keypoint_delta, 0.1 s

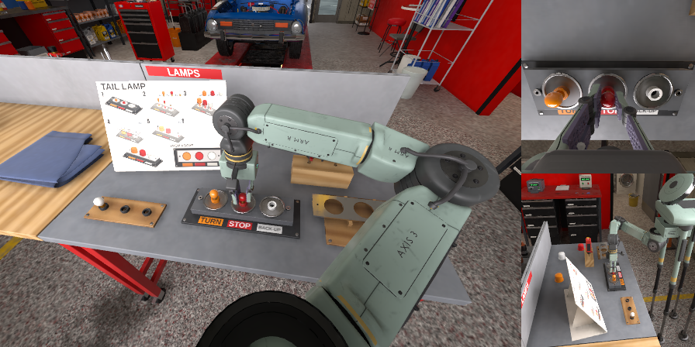R -50 444 355, 0 100 0, 99 0 -14, 22. Base. Head 8 45. Camera 511, 0 71 71, 100 0 0

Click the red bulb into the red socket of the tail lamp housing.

R500500500485500502515500498 B500500500 E500500
